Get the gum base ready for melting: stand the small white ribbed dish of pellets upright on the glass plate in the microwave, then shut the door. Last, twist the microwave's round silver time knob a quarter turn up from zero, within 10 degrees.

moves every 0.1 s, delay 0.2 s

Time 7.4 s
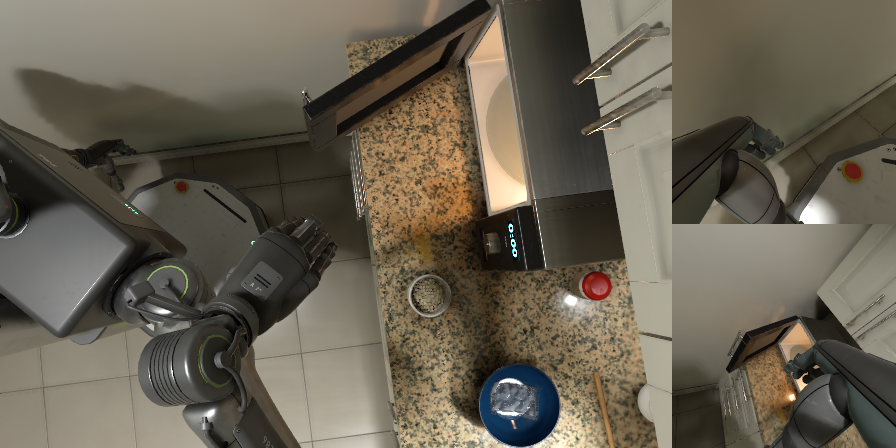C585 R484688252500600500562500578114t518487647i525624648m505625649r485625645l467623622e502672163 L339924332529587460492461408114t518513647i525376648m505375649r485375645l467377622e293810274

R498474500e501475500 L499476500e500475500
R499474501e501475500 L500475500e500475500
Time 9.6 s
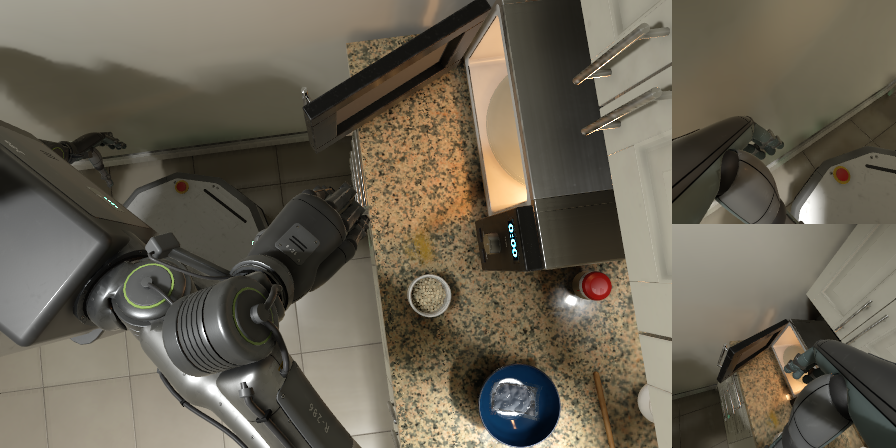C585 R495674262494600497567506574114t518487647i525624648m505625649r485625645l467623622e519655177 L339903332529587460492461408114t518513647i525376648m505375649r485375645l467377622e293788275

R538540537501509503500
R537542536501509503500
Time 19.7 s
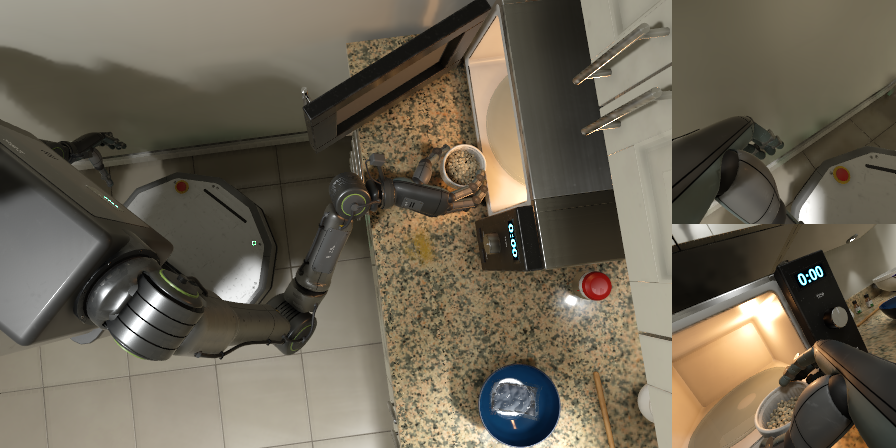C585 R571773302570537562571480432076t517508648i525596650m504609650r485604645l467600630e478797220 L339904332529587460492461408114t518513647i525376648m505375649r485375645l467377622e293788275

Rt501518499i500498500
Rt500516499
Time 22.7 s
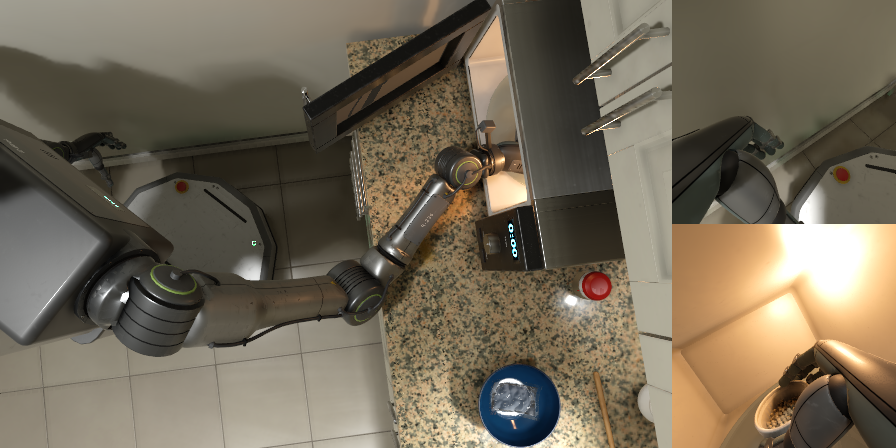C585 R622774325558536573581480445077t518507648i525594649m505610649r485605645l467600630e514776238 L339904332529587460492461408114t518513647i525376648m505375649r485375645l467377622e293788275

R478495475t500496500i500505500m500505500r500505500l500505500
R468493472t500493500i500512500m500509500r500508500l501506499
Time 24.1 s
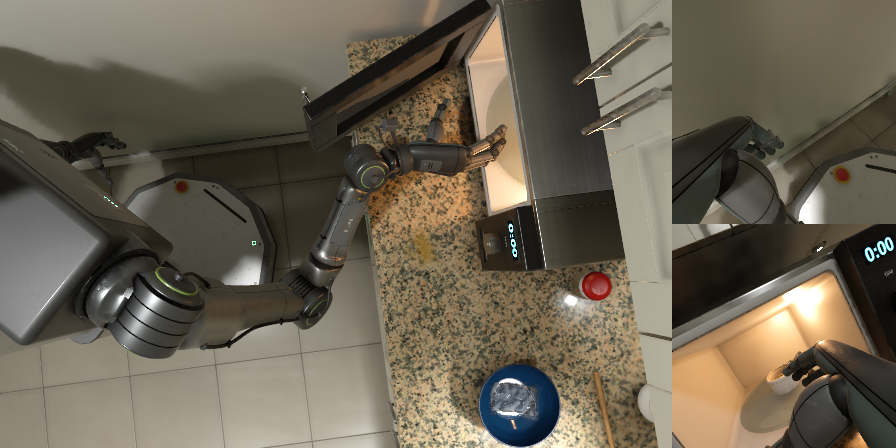C585 R575767325558536573581479445108t518493648i525617649m505620649r485619645l467615627e487794234 L339904333529587460492461408114t518513647i525376648m505375649r485375645l467377622e293788275

hold
hold
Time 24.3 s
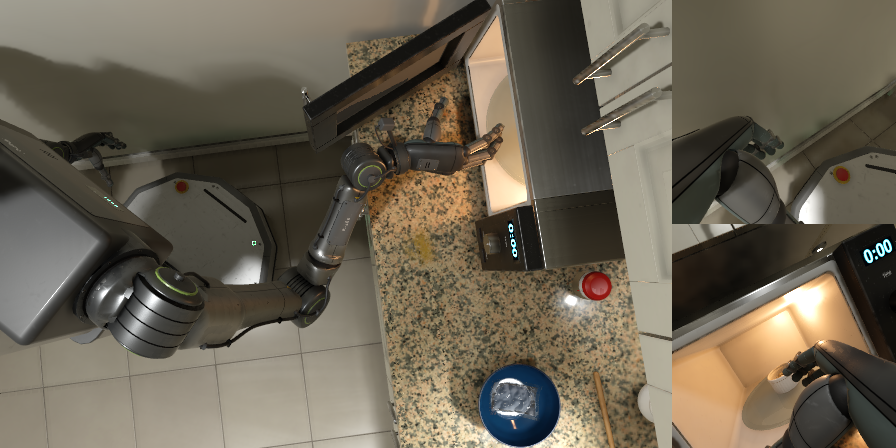C585 R575767325558536573581479445107t518494648i525617649m505618649r485619645l467615627e486795235 L339904333529587460492461408114t518513647i525376648m505375649r485375645l467377622e293788275

R493485500498498499500t500504500i500497500m500497500r500497500l500496502
R488470501495496498500t500508500i500494500m500494500r500493500l500492503
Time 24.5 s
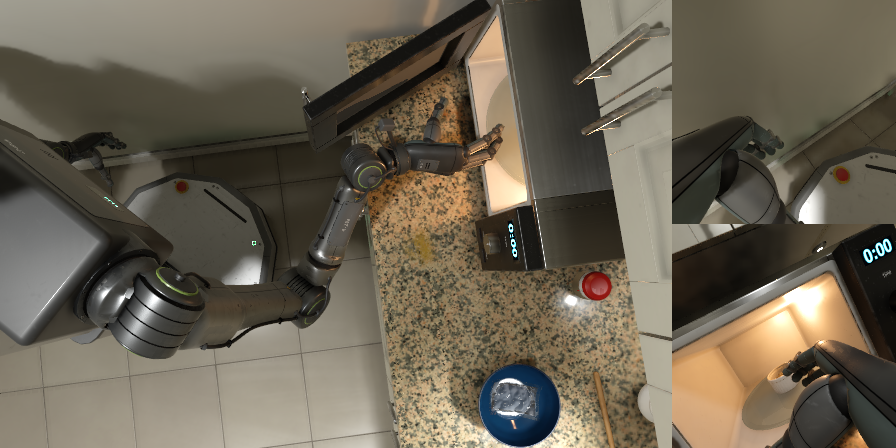C585 R575767325558536573581479446106t518493648i525617649m505618649r485619645l467615627e486795234 L339904333529587460492461408114t518513647i525376648m505375649r485375645l467377622e293788275

R482452501492494497500t500511500i500491500m500491500r500490500l500490503
R479442501489492496500t500511500i500490500m500489500r500489500l500490501
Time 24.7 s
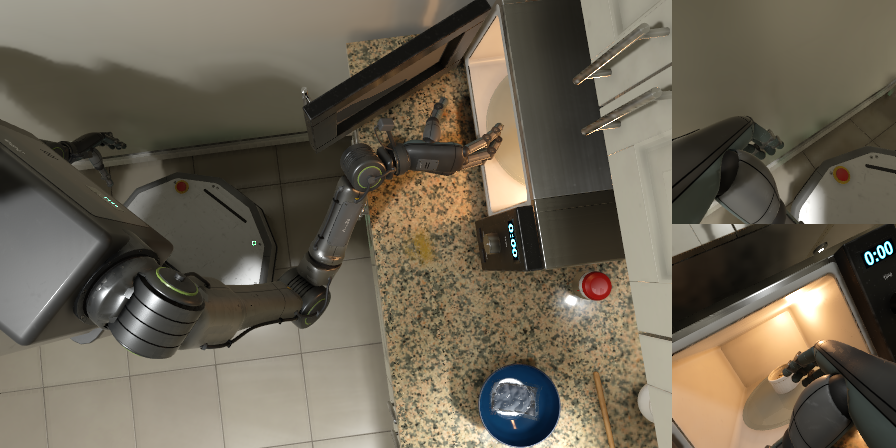C585 R574765325558536573582478447102t518496648i525615649m505616649r485617645l467612628e486795234 L339904333529587460492461408114t518513647i525376648m505375649r485375645l467377622e293788275

R477435503488491495500t500511500i500489500m500489500r500489500l499492500
R477433504487491495500t500511500i500489500m500489500r500490500l499494499
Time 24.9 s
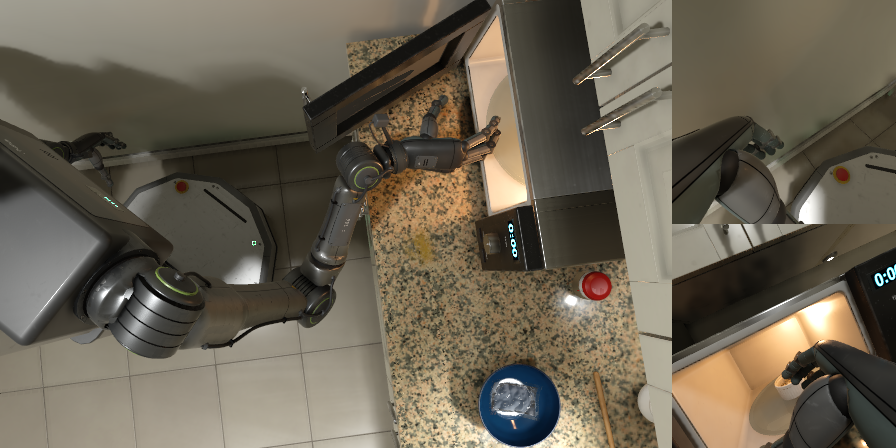C585 R571757325556539573583474451089t518503648i525609649m505610649r485610645l468603631e489794235 L339904332529587460492461408114t518513647i525376648m505375649r485375645l467377622e293788275

R477433507487491495500t500511500i500489500m500489500r500490500l500493499
R476433509487492494500t500511500i500490500m500489500r500489500l500492500
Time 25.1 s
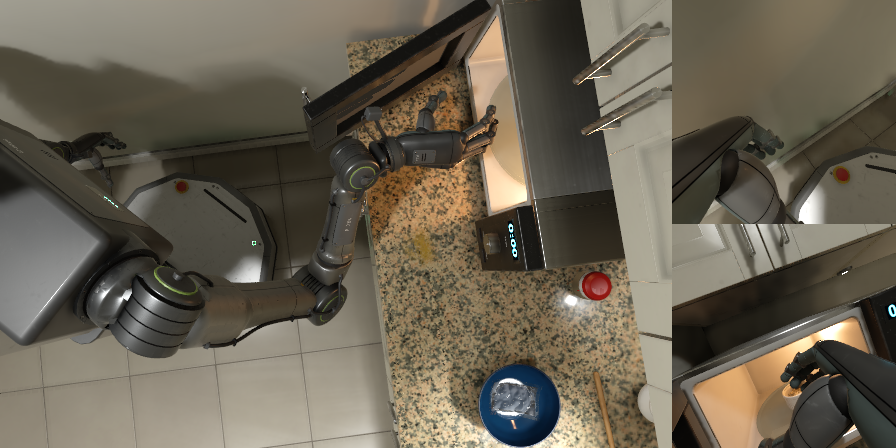C585 R567746326553543573585468457076t518509648i525602649m505603649r485603645l467598630e495790236 L339904332529587460492461408114t518513647i525376648m505375649r485375645l467377622e293788275

R473435512487492494500t500510500i500489500m500489500r500489500l500490500
R468439515487493494500t500509500i500489500m500489500r500489500l500495500
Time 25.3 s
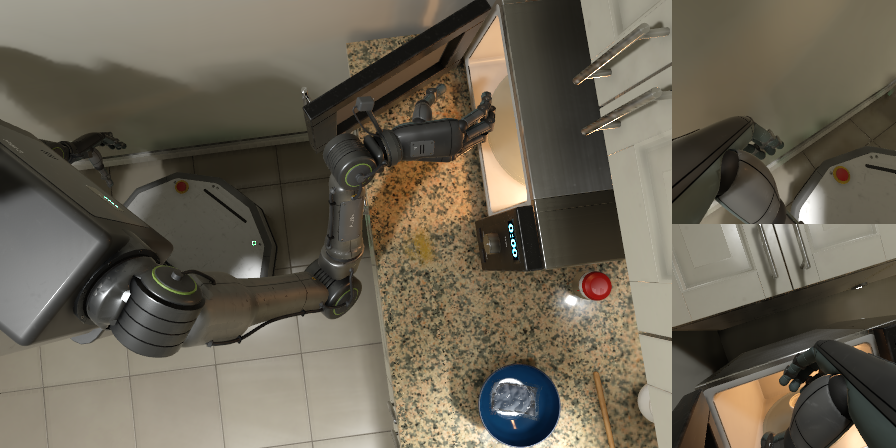C585 R563734327550548572586463464062t518516648i525596649m505596649r485597645l467593630e502785240 L339904332529587460492461408114t518513647i525376648m505375649r485375645l467377622e293788275

R460449521487494494500t500509500i500489500m500489500r500489500l500496500
R453462526487495494500t500508500i500494500m500495500r500495500l500496500
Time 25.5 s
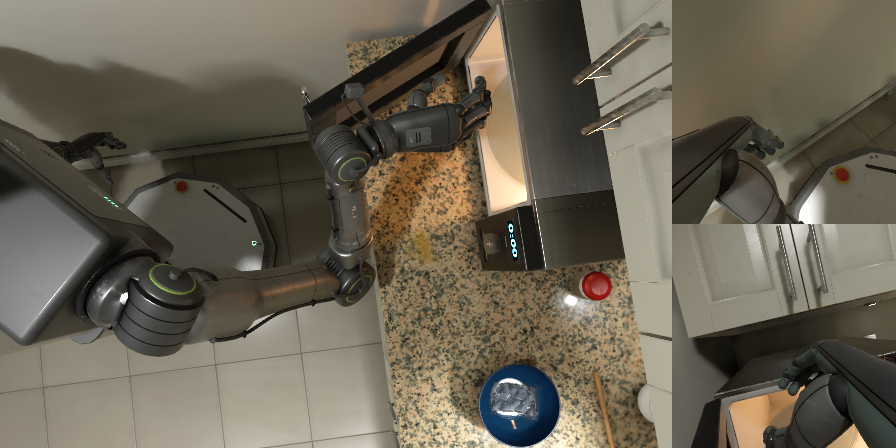C585 R558724329549551570586457471049t518522648i525589650m505589649r485590645l467587630e509780247 L339904333529587460492461408114t518513647i525376648m505375649r485375645l467377622e293788275

R452479527489497494500t500503500i500496500m500496500r500495500
R455493526491498495500t500503500r500498500
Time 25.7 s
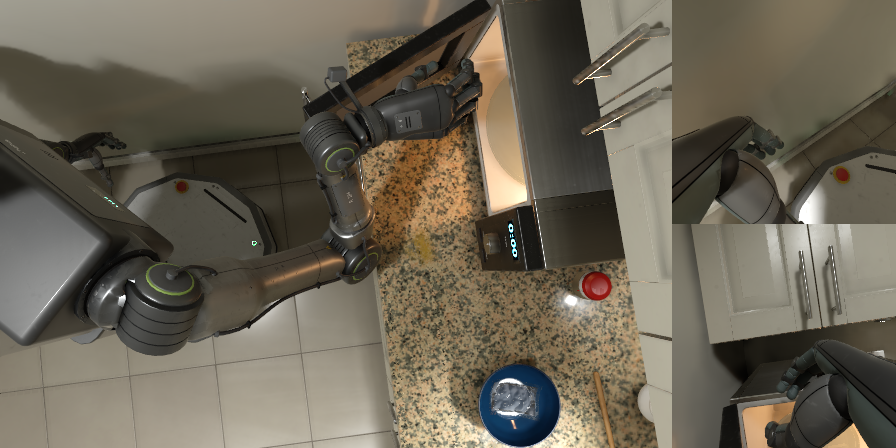C585 R552715333549555568585452478037t518527648i525582650m505583649r485583645l467586630e512775258 L339903332529587460492461408114t518513647i525376648m505375649r485375645l467377622e293788275

R459502523493500496500t500503499i500496499m500497499
R461506523492501498500t500502500i500499500m500499500
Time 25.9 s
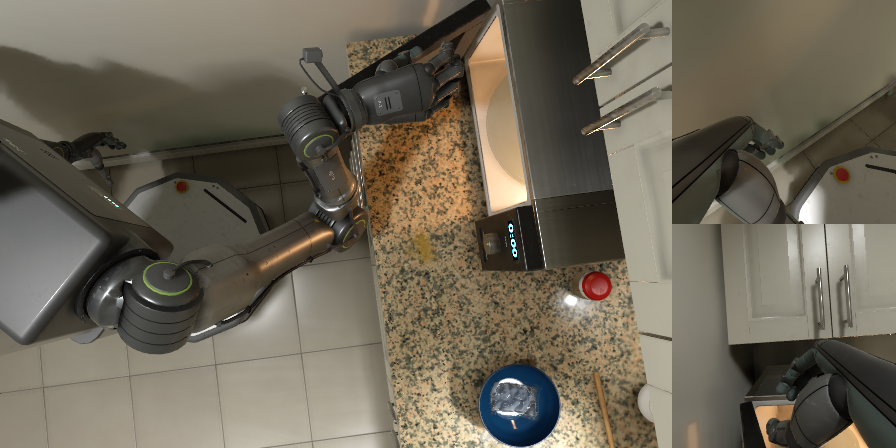C585 R544712338549558565584448483033t518530648i525580650m505581649r485581645l467583630e506774274 L339904333529587460492461408114t518513647i525376648m505375649r485375645l467377622e293788275

R462509525490501499500
R464511529488500500500
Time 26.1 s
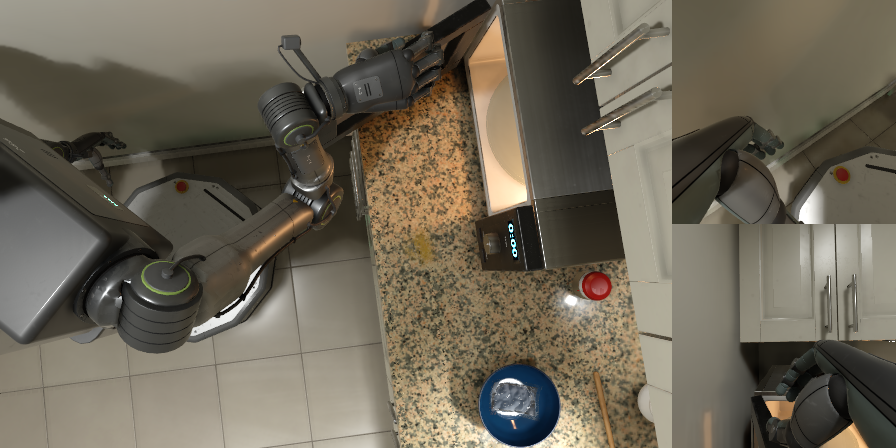C585 R537713342550560562583446485029t518532648i525578649m505580649r485580645l467583630e494777286 L339904333529587460492461408114t518513647i525376648m505375649r485375645l467377622e293788275

R471514535484498502500
R479517539481497504500
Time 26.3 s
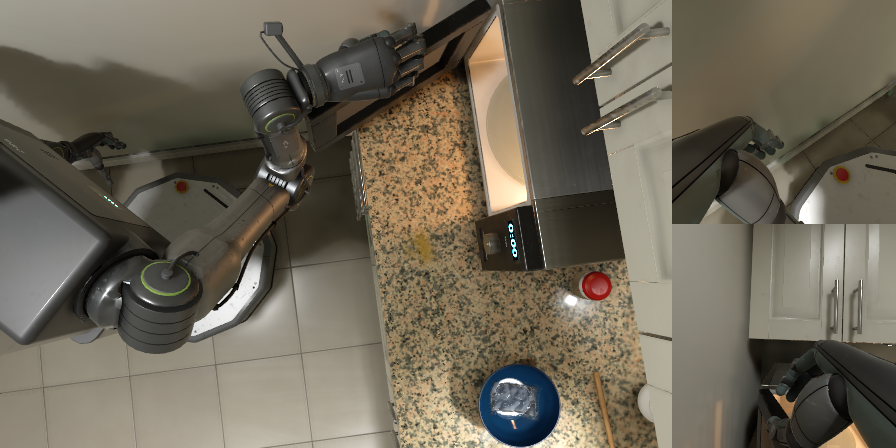C585 R531715346551564558583445488030t518532648i525579649m505580649r485580645l467583630e479778296 L339904333529587460492461408114t518513647i525376648m505375649r485375645l467377622e293788275

R489524536480496506500
R497531529481496506500
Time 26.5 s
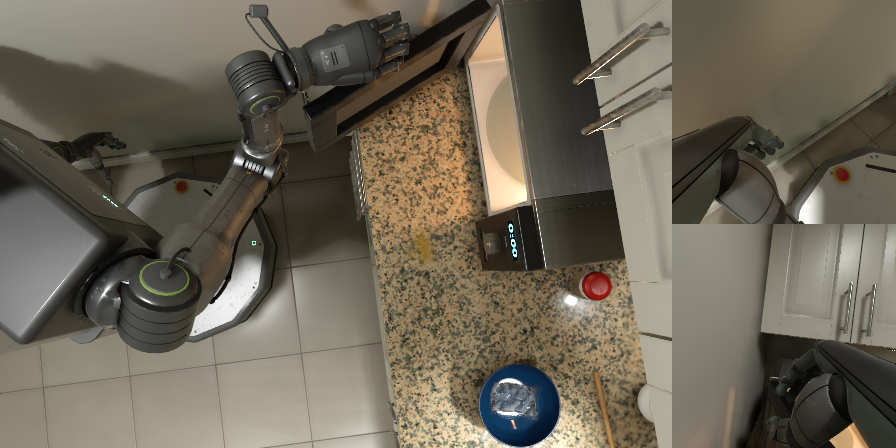C585 R525717353549570552583445494030t518532648i525579650m505580649r485580645l467583630e466777304 L339904333529587460492461408114t518513647i525376648m505375649r485375645l467377622e293788275

R503534516484498505500
R507534505487499503500
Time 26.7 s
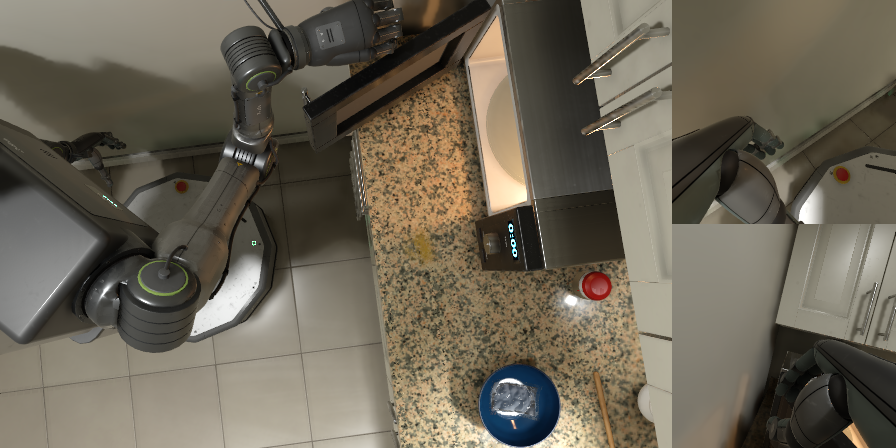C585 R524722359545578544586448503030t518532648i525579650m505580649r485580645l467583630e462774309 L339904333529587460492461408114t518513647i525376648m505375649r485375645l467377622e293788275

R510531493489500501500
R514526485490501498500
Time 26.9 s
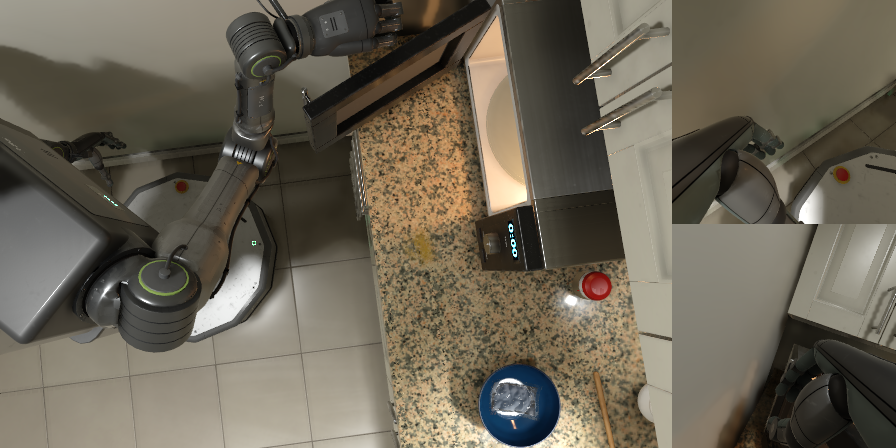C585 R524729362543583536587452509030t518532648i525579650m505580649r485580645l467583630e461774309 L339904333529587460492461408114t518513647i525376648m505375649r485375645l467377622e293788275

R519519474491502493500
R523514464493503488500
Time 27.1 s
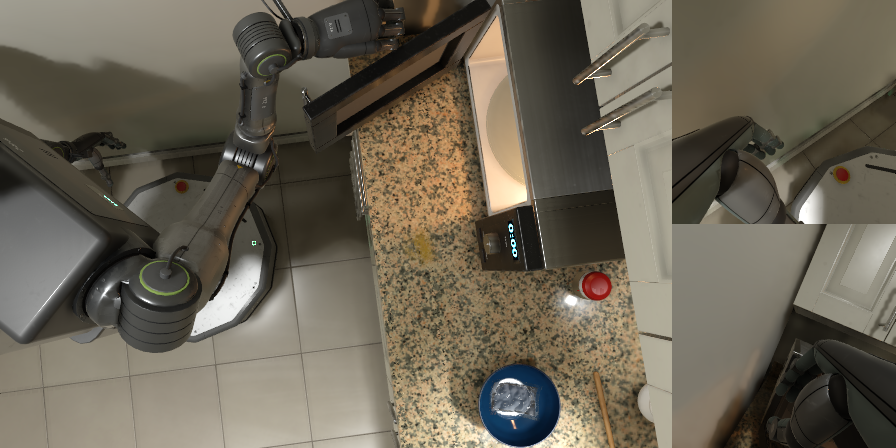C585 R526734361542585531587452512030t518532648i525579650m505580649r485580645l468582630e461776307 L339904333529587460492461408114t518513647i525376648m505375649r485375645l467377622e293788275

R524509456495503485500
R524507451498503483500
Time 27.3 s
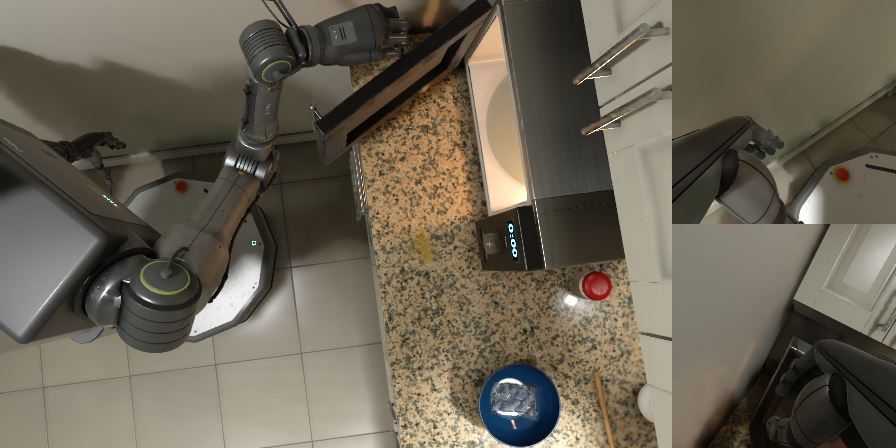C585 R529738356546585525585450514030t518532648i525579650m505580649r485580645l468582630e462779304 L339904333529587460492461408114t518513647i525376648m505375649r485375645l467377622e293788275

R524505450499502484500
R526504450501502484500
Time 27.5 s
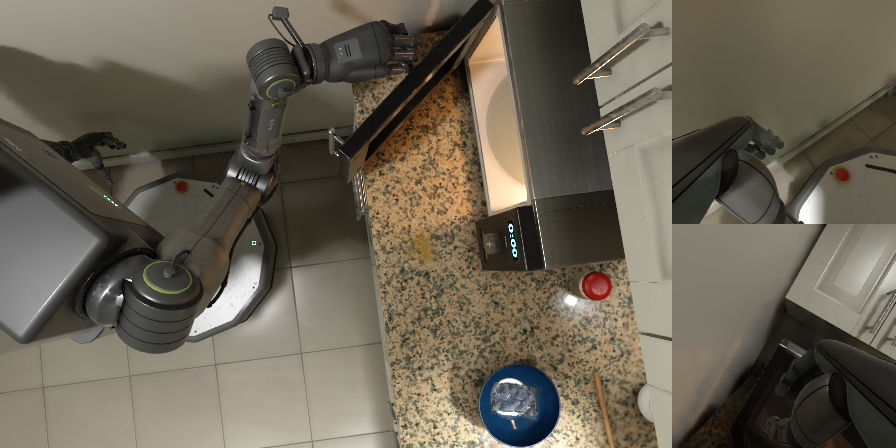C585 R534739348554581522580442514030t518532648i525579650m505580649r485580645l468582630e461783298 L339904333529587460492461408114t518513647i525376648m505375649r485375645l467377622e293788275

R527502451502502486500
R529502452502502487500
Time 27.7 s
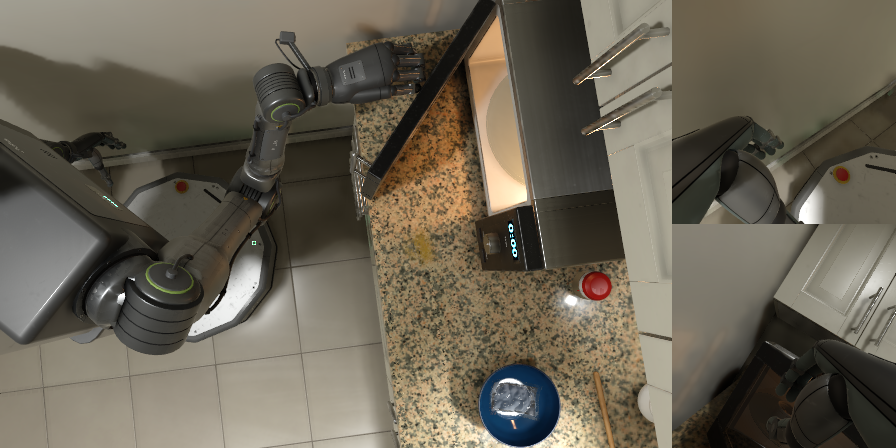C585 R538740339562575521575435513030t518532648i525579650m505580649r485580645l468582630e462788290 L339904333529587460492461408114t518513647i525376648m505375649r485375645l467377622e293788275

R530502453502502488500
R532502455503501489500
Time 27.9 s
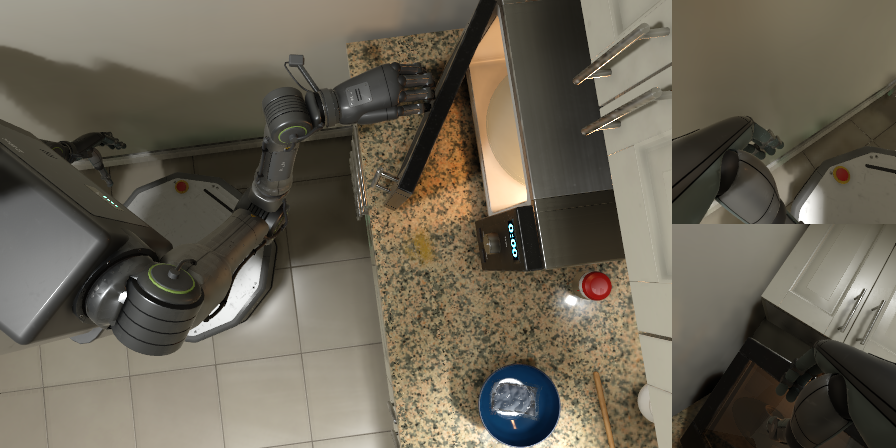C585 R543740331569570521569428512030t518532648i525579650m505580649r485580645l467582630e465793280 L339904333529587460492461408114t518513647i525376648m505375649r485375645l467377622e293788275

R533501458503501490500
R533500463502501491500
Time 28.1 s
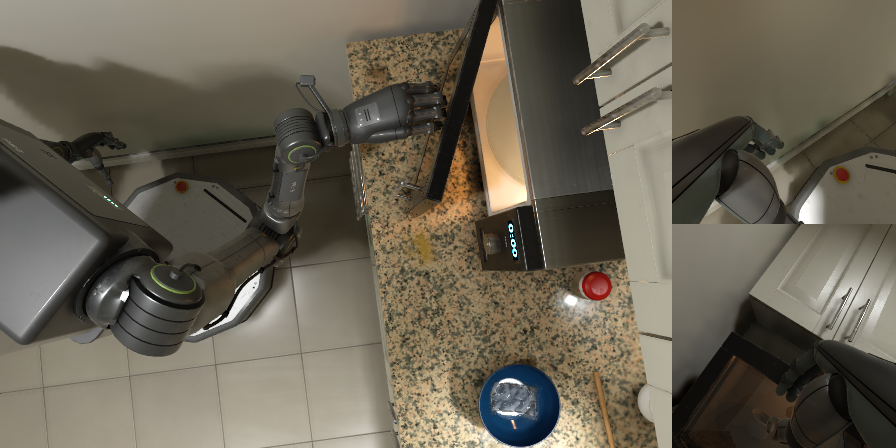C585 R549740323574564520564424511030t518532648i525579650m505580649r485580645l467582630e471796268 L339904333529587460492461408114t518513647i525376648m505375649r485375645l467377622e293788275

R531500469502501492500
R529500474501501494500
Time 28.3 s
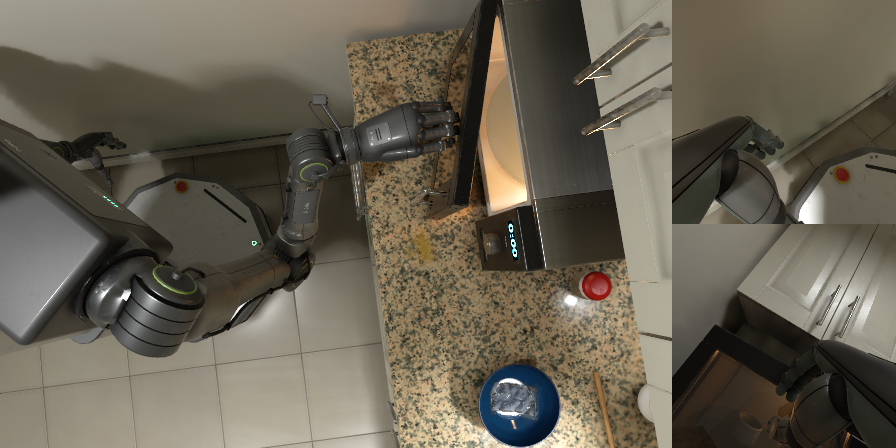C585 R555740316578559521559420509030t518532648i525579650m505580649r485580645l467582630e478797254 L339904333529587460492461408114t518513647i525376648m505375649r485375645l467377622e293788275

R525500479501501495500
R523499482501501496500
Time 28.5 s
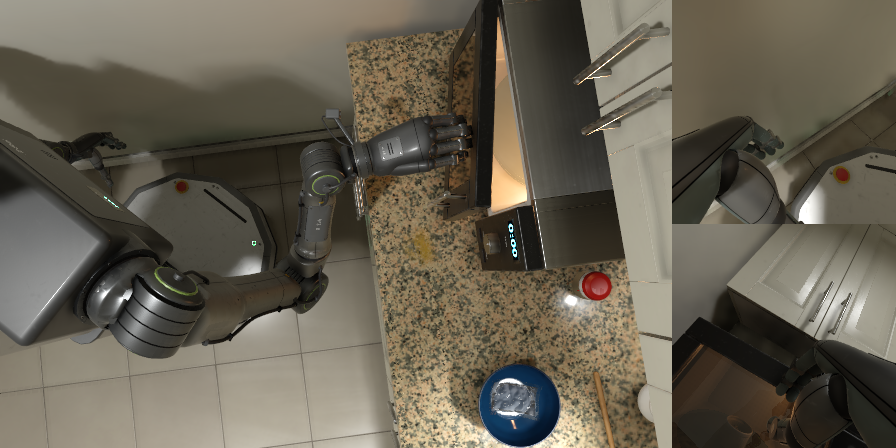C585 R560740311580556522555417508030t518532648i525579650m505580649r485580645l467582630e485795242 L339904332529587460492461408114t518513647i525376648m505375649r485375645l467377622e293788275

R519499486501501496500
R517499488501501496500
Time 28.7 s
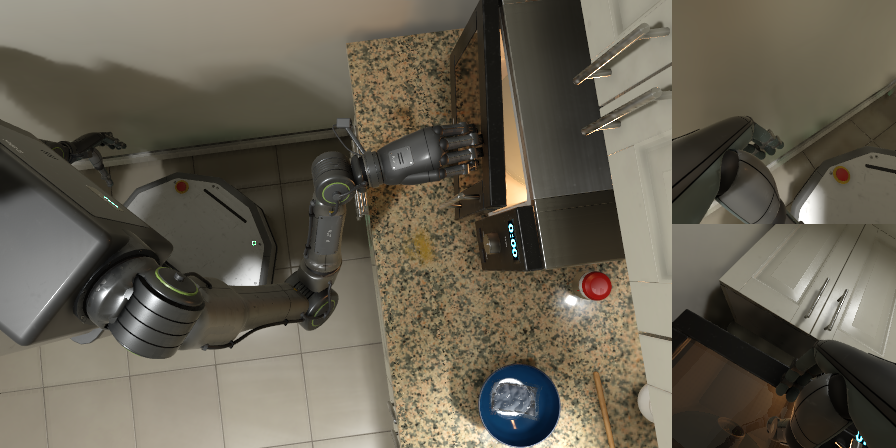C585 R565740307582553521553416507030t518532648i525579650m505580649r485580645l467582630e490793234 L339904332529587460492461408114t518513647i525376648m505375649r485375645l467377622e293788275

R514499490
R513499491501500498500
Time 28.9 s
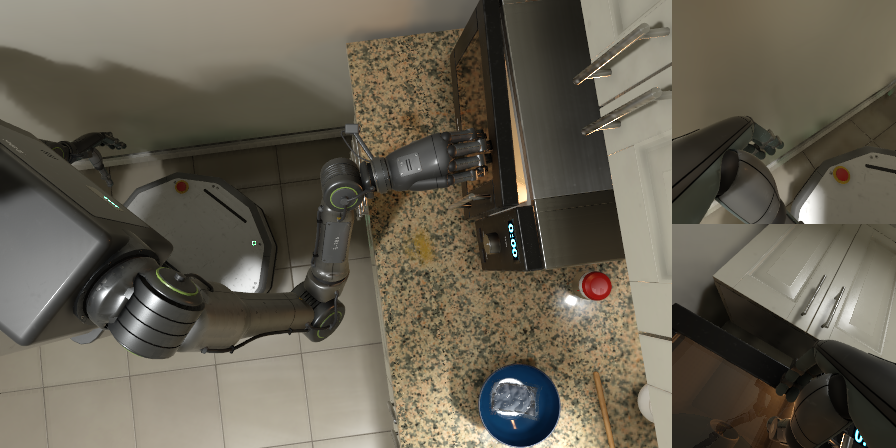C585 R568740305583552521551414507029t518532648i525579650m505579649r485580645l467582630e493791228 L339904333529587460492461408114t518513647i525376648m505375649r485375645l467377622e293788275

R513499494500500499500i500501500
R513501497m499505502
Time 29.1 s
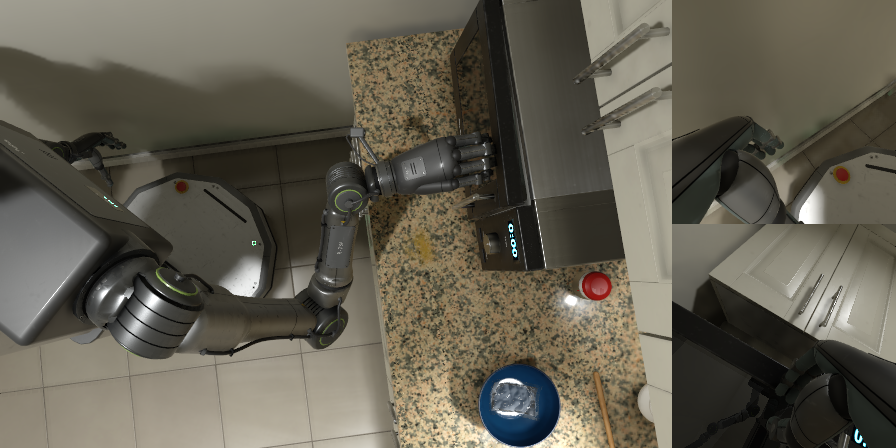C585 R570740303584550522550413506027t518532648i525578649m505576648r485579644l467582630e495789224 L339904333529587460492461408114t518513647i525376648m505375649r485375645l467377622e293788275

R512501499m499507502r500504501
Ri500505501m499509503r500505501
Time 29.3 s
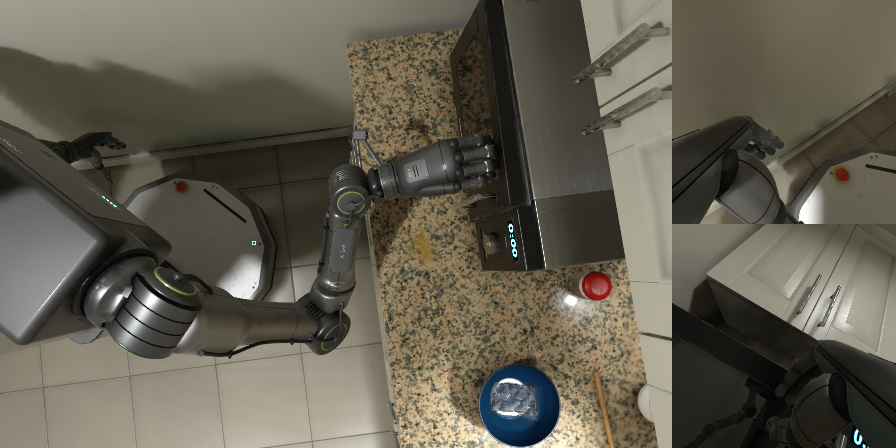C585 R571739302585549522549413506026t518532648i525576649m505574647r485577644l467582630e497788221 L338904333529587460492461408114t518513647i525376648m505375649r485375645l467377622e293788275

Rm499510503r500505501
Ri500506501m499511503r500505501
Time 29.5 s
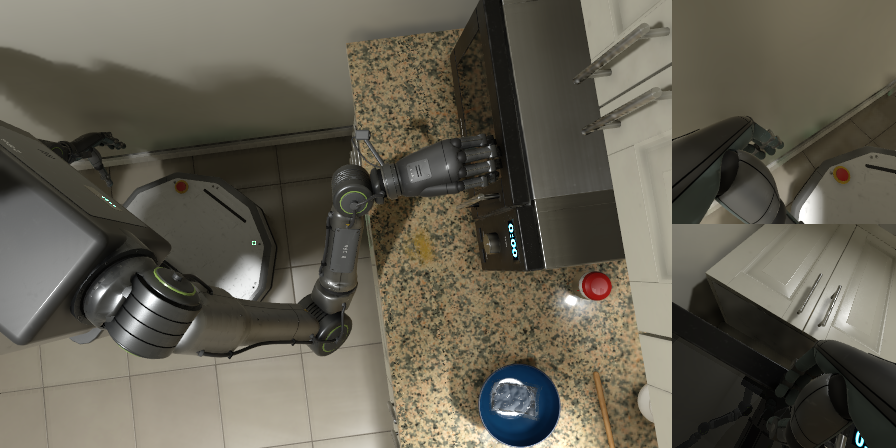C585 R573739302585548522548413506026t518532648i525576649m505574647r485578644l467582630e497787221 L338904333529587460492461408114t518513647i525376648m505375649r485375645l467377622e293788275

Ri500507501m499511503r500505501
R502501498t500499500i501508501m499513503r499507502l500501500
R490501497t500495500i501512501m499518503r499511501l500505500
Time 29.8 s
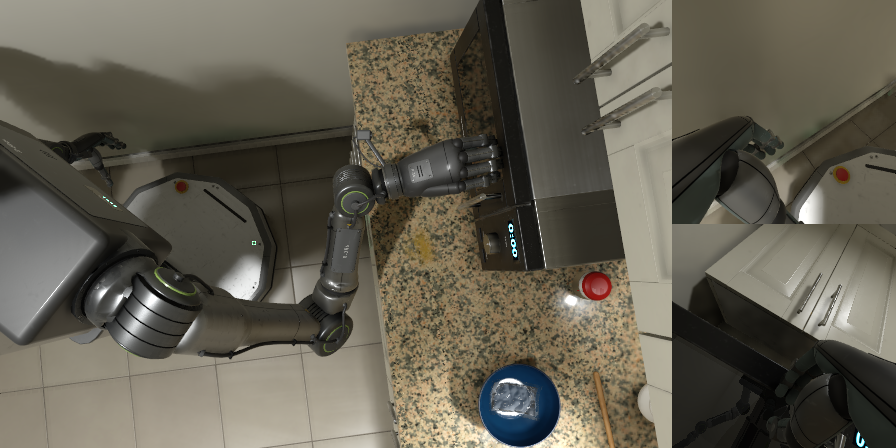C585 R573740302585549522548413506026t518532648i525577649m505575648r486579644l467582630e498787221 L339904333529587460492461408114t518513647i525376648m505375649r485375645l467377622e293788275

R477501494501501500500t500492500i501516501m499522503r499513501l500508500
R464502485504505496500t500489500i500516500m500524501r500515500l500510500
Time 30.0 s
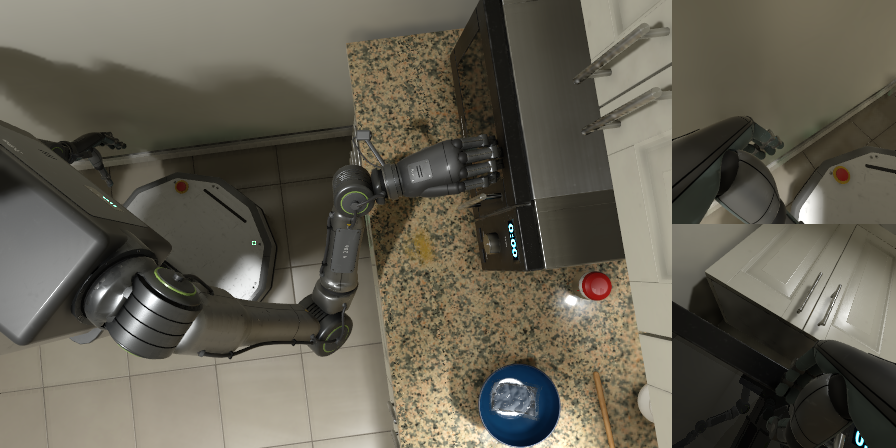C585 R573740302585549521549413506029t518532648i525580649m505578648r485581645l467583630e498787221 L339904333529587460492461408114t518513647i525376648m505375649r485375645l467377622e293788275

R457504474507510491500t500490500i499507500m500510499r500507499l500510500
R463510461509513489500i499501500m501498499r500502499
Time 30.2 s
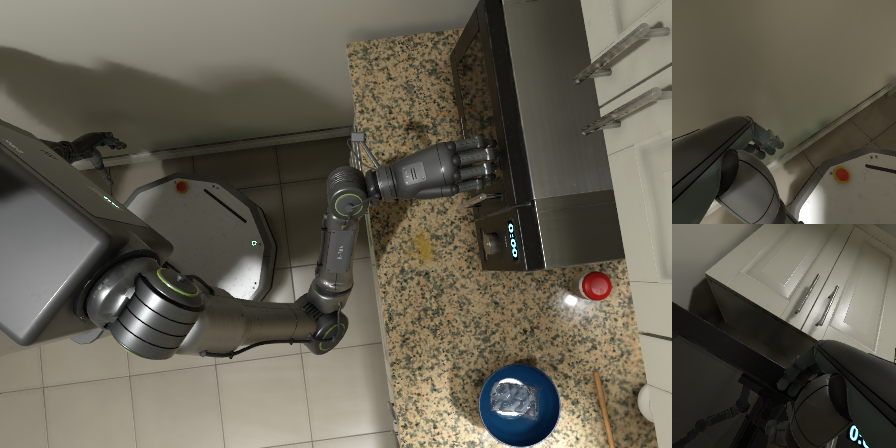C585 R569740301585548521549413505049t518526648i526591650m504594651r485591645l467589630e495789221 L339903333529587460492461408114t518513647i525376648m505375649r485375645l467377622e293788275

R475517452510514488500i500497500m501492499r500498500
R492523447510514488500
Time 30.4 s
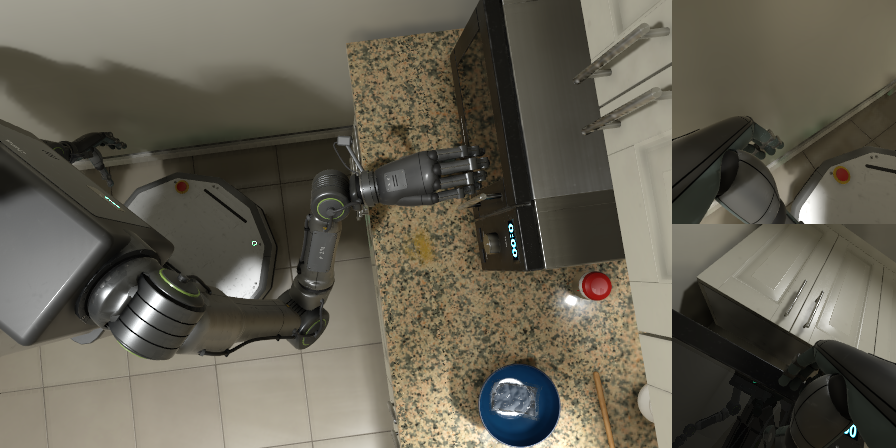C585 R562741296589543518544410498061t518520648i525596649m504602650r485596645l467595630e484795223 L339904333529587460492461408114t518513647i525376648m505375649r485375645l467377622e294788275

R506528446510514489500
R518529448510514490500m500499500
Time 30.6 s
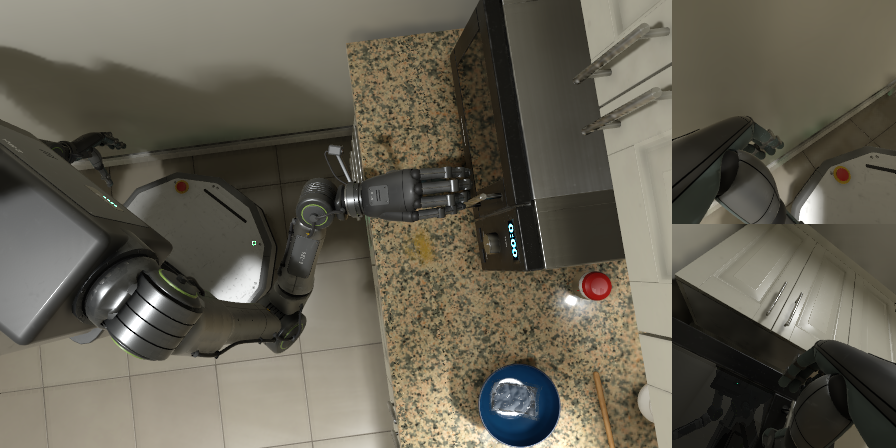C585 R558744288593535512537408489059t518518648i525594649m505596649r485595645l467597630e472799221 L339904333529587460492461408114t518513647i525376648m505375649r485375645l467377622e293788275

R525528452509513490500
R528525458508512491500
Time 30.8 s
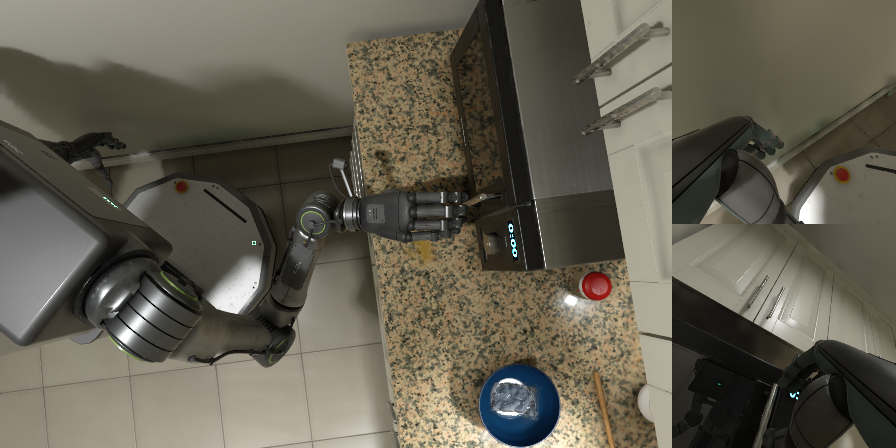C585 R559748278596529507529406481058t518518648i525594649m505594649r485594645l467597630e466800214 L339904332529587460492461408114t518513647i525376648m505375649r485375645l467377622e293788275

R527521465507510493500
R526515476505507495500
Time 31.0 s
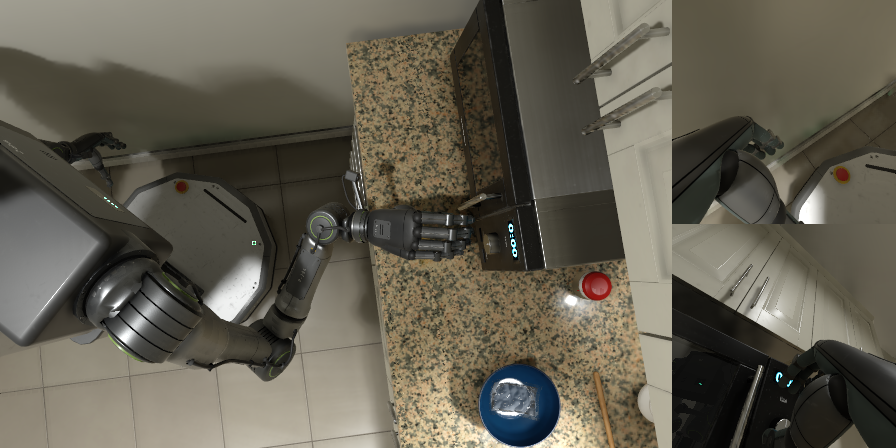C585 R564753270597523501522406474058t518518648i525593649m505594649r485594645l467597630e466798207 L339904332529587460492461408114t518513647i525376648m505375649r485375645l467377622e293788275

R524508487503505497500
R524503496
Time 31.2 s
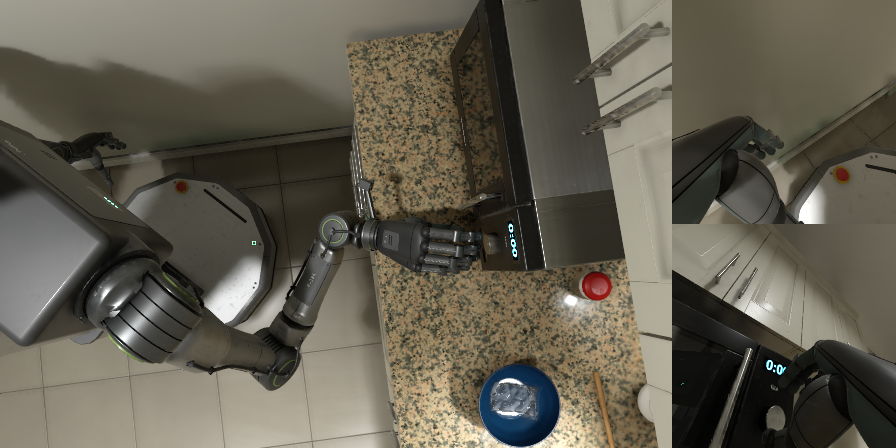C585 R568756263598519497517406469058t518518648i525593649m505594649r485594645l467597630e469796202 L339903332529587460492461408114t518513647i525376648m505375649r485375645l467377622e293788275

R521500501
R514500501
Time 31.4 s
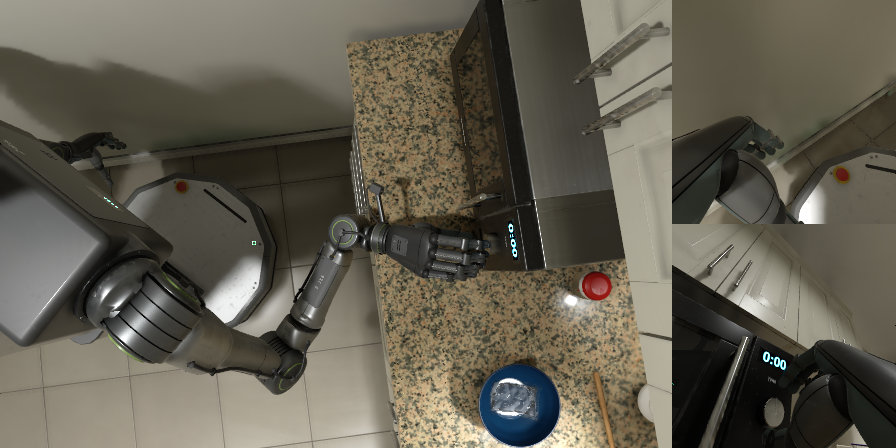C585 R573758261598517495514406467058t518518648i525593649m505594649r485594645l467597630e472794200 L339903332529587460492461408114t518513647i525376648m505375649r485375645l467377622e293788275

R506499501
R501499500
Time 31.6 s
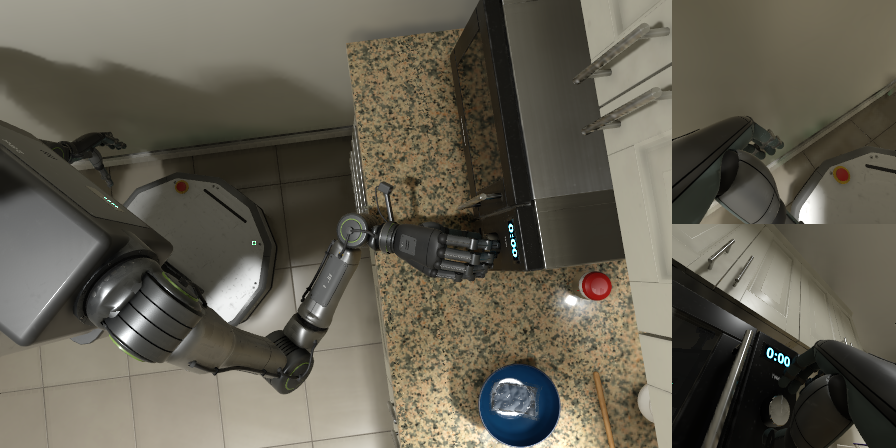C585 R577758261598517494514406467058t518518648i525593649m505594649r485594645l467597630e476793201 L339904332529587460492461408114t518513647i525376648m505375649r485375645l467377622e293788275

hold
hold
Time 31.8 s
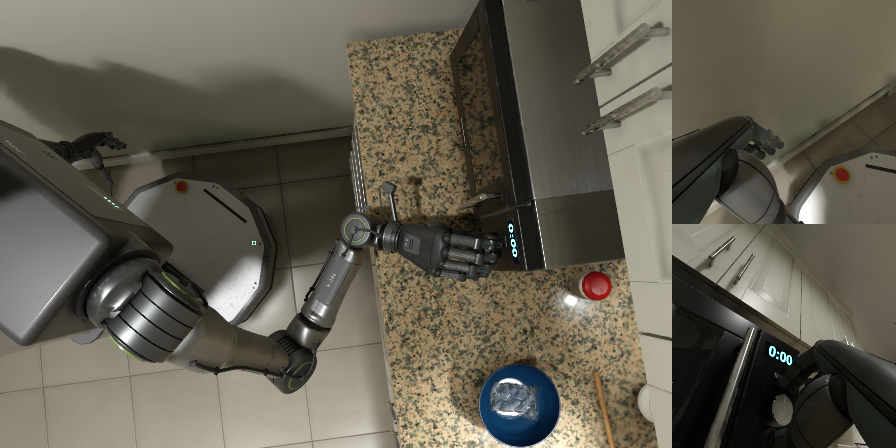C585 R578758261598517494514407467058t518518648i525593649m505594649r485594645l467597630e478792201 L339903332529587460492461408114t518513647i525376648m505375649r485375645l467377622e293788275

Rt500502500i500498500m500498500r500498500l500499500
Rt500505500i500494500m500495500r500494500l500496500
Rt500509500i500491500m500491500r500491500l500492500
Rt500511500i500489500m500490500r500489500l500490500
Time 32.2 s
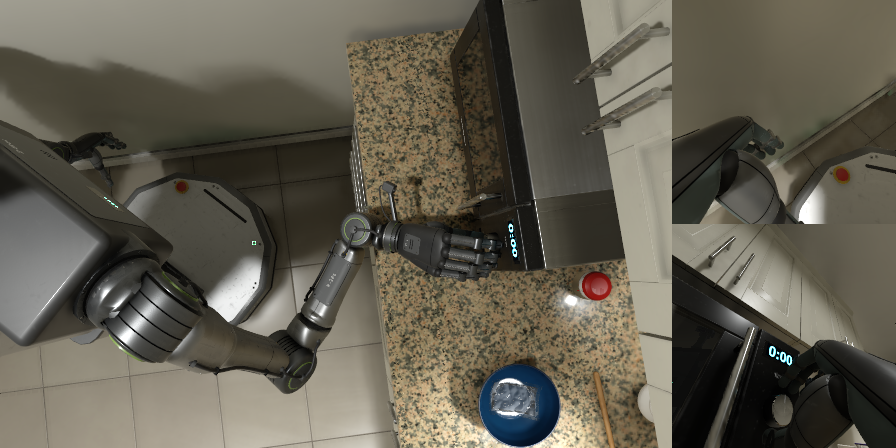C585 R578758261598517494514407467057t518518648i525593649m505594649r485594645l467597630e478792201 L339904332529587460492461408114t518513647i525376648m505375649r485375645l467377622e293788275

Rt500511500i500489500m500489500r500489500l500489500
Rt500510500m500489500r500489500l500490500
